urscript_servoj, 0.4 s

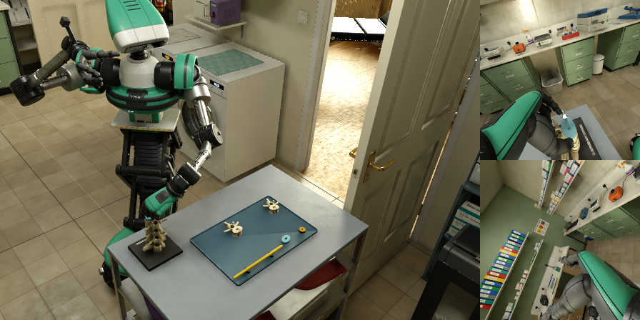R joints 92 32 -50 106 -128 57 -38, 512 45 701, 27 96 10, 94 -24 -24, 96, tips 15 -12 123, 21 106 124, 4 106 125, -13 107 122, -28 104 102. L joints 52 22 -22 61 70 -84 -25, 585 156 190, -27 -29 -92, -73 69 0, 34, tips 16 -11 124, 15 -75 125, 7 -45 64, -10 -43 56, -22 -42 51. Torso joints 342. Base. Camera 1693 485 1190, -83 -2 -56, -5 100 5
servoj([1.6073, 0.5571, -0.8665, 1.8569, -2.2332, 0.9874, -0.6551]) # right
rq_move(0) # right
set_thumb([0.015, -0.012, 0.123]) # right
set_index([0.021, 0.106, 0.124]) # right
set_middle([0.004, 0.106, 0.125]) # right
set_ring([-0.013, 0.107, 0.122]) # right
set_little([-0.028, 0.104, 0.102]) # right
servoj([0.8996, 0.3810, -0.3777, 1.0649, 1.2151, -1.4616, -0.4427]) # left
rq_move(164) # left
set_thumb([0.016, -0.011, 0.124]) # left
set_index([0.015, -0.075, 0.125]) # left
set_middle([0.007, -0.045, 0.064]) # left
set_ring([-0.010, -0.043, 0.056]) # left
set_little([-0.022, -0.042, 0.051]) # left
set_torso([0.342])
set_base([0.000, 0.000, 0.0000])

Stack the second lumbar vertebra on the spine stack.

servoj([1.6083, 0.5563, -0.8667, 1.8587, -2.2344, 0.9893, -0.6533]) # right
servoj([0.9871, 0.4192, -0.3486, 0.9947, 1.1977, -1.4745, -0.4016]) # left
rq_move(148) # left
set_thumb([0.015, -0.008, 0.124]) # left
set_index([0.015, -0.084, 0.125]) # left
set_middle([0.007, -0.044, 0.073]) # left
set_ring([-0.010, -0.040, 0.063]) # left
set_little([-0.022, -0.039, 0.058]) # left
set_base([0.000, 0.000, -0.0003])
